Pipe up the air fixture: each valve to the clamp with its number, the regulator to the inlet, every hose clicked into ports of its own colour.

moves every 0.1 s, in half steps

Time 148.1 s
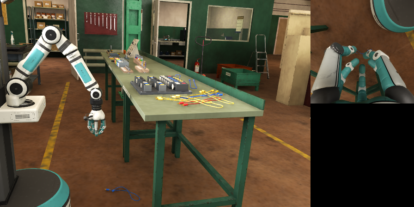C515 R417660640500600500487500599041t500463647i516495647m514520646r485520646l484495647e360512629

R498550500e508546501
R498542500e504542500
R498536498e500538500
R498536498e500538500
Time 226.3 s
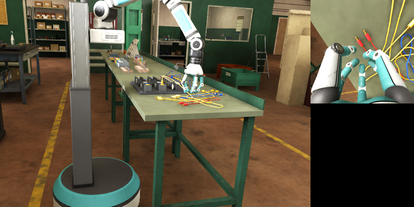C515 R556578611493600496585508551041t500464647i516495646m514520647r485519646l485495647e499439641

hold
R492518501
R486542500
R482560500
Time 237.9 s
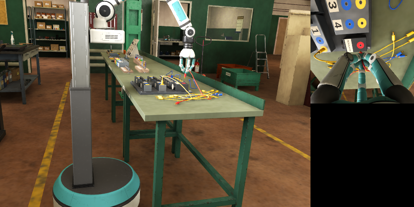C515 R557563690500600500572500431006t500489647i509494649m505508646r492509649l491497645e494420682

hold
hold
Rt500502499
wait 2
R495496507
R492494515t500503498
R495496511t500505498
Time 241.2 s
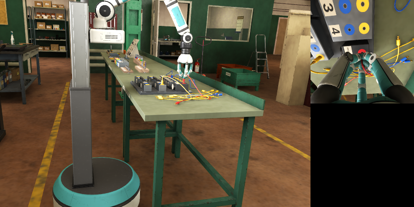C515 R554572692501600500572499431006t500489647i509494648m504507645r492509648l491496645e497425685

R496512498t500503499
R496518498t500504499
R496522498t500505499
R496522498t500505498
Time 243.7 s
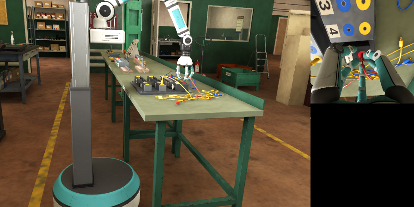C515 R554576692500600500572500431042t500463647i515495647m515520647r486520646l484495647e499427685

R498472500
R500440500
R518412502502506502500
R540406505504516504500
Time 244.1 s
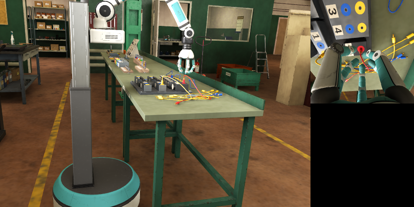C515 R556565693500600500571500429042t500463647i515495647m515520647r485520646l484495647e494421684

R580438507504524504500
R612482509504528504500
R620520510506528505500
R612538507506528503500
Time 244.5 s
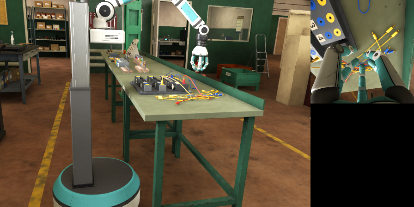C515 R577558695497600504556505417042t500463647i515495647m515520647r486520646l484495647e501431683

R588562504504524500500
R564584503504516498500
R536580502502508498500
R514560500
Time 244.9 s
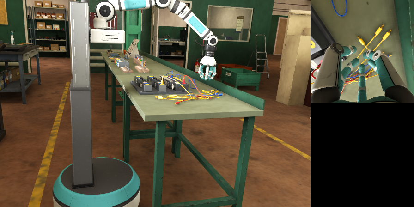C515 R593575696496600507544508411042t500463647i515495647m515520647r486520646l484495647e511454683

R502532500
hold
hold
hold
hold
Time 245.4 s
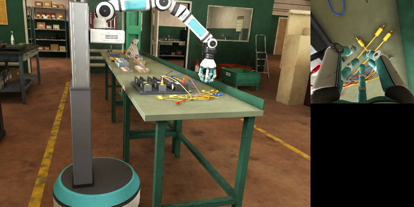C515 R593578696497600507544507411042t500463647i515495647m515520647r486520646l484495647e511457684

R500522504500498500500
R499544510500494500500
R498562514500494500500
R500564514500494498500
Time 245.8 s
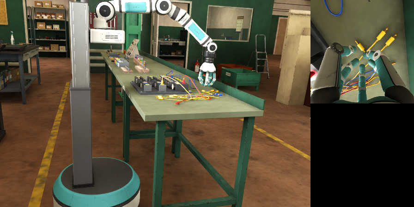C515 R593587699496600506547507412042t500463647i515495647m515520647r486520646l484495647e512465685

R499552510
R500532504
R498520500
R498516498
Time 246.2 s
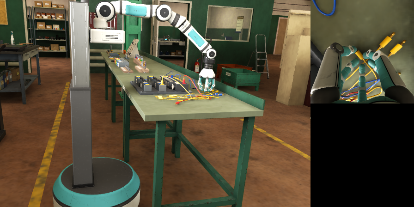C515 R593595700497600506548507413042t500463647i515495647m515520647r486520646l484495647e513473686

R496510498
Rt500501499
Rt500502499
Rt500503498
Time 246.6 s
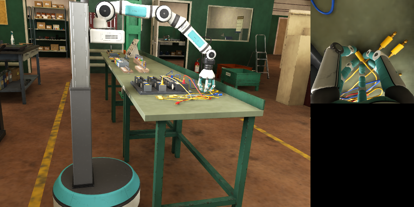C515 R593596700497600506548507413041t500463646i515495647m515520647r486519645l484495647e513474686

Rt500503498
hold
Rt500501500
Rt500499502
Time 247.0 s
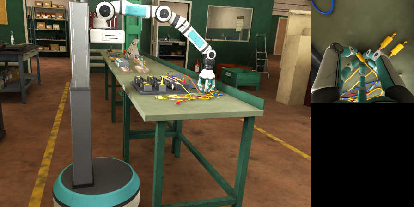C515 R593596700497600506548507413039t500466645i515495647m515520647r486519645l484495647e513474686

Rt500498503i496501499l503501500
Rt500497503
Rt500496502i496501499l504501499
Rt500496501i495502498l505502498
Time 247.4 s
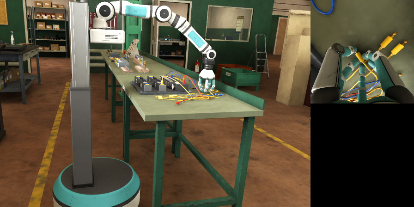C515 R593596700497600506548507413041t500463648i513496647m515520647r486519645l486495647e513474686

Rt500497499
Rt500498498
Rt500501498
hold
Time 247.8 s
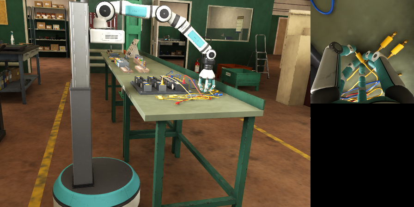C515 R593596700497600506548507413042t500462646i513497646m515520647r486519645l487497647e513474686

Rt500502500
Rl504500499
hold
hold
hold
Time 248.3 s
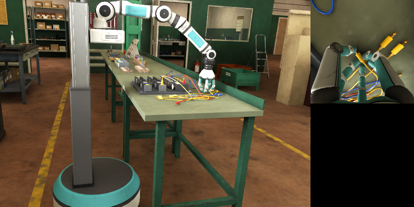C515 R593596700497600506548507413041t500463646i513497646m515520647r486519645l487497647e513474686

R496486500498500498500
R496468502494500497500
R498460502493500495500
R498464500493500495500
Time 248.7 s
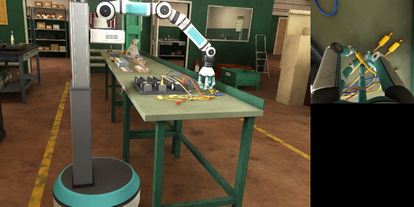C515 R593591700499600502548502413042t500463646i513497646m515520647r485520646l487497647e512468687

R496478498
R498492498498500500500
hold
hold
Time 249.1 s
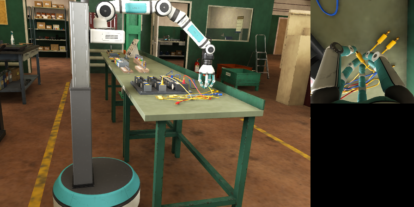C515 R593589700500600500548500413042t500463646i513497646m515520647r485520646l487497647e512465688

Rt500509500m495493500r505493500
Rt500511504
Rt500511503m495493500r505493500
Rt500511502m495493499r505493499
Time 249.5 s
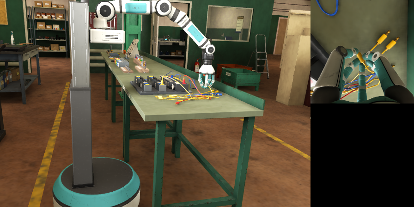C515 R593589700500600500548500412027t500471650i513497646m510514647r490514647l487497647e512465688

Rt500512501m495493499r505493499
Rt500512500i496499498m495493499r505493499
Rt500513499m495493499r505493499
hold
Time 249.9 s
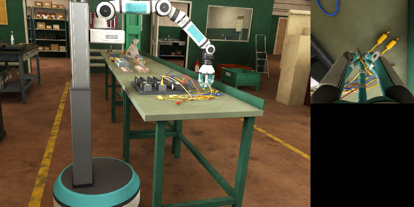C515 R593589700500600500548500412014t500481651i512496646m508511648r492510648l488496647e512465688

hold
hold
hold
R498472498t500505494m495495496r505496497
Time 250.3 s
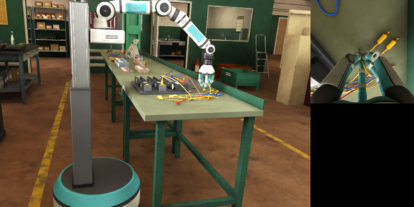C515 R593589700500600500548500412009t500485651i511495646m507509649r493509648l488495647e512465688

R496440500t500501495m493493494r508494495
R491406505500504500500t500499495m493493494r510492493
R480388514500508500500t500505492m492492493r511490491
R458390531500512500500t500510492m490491491r512490490
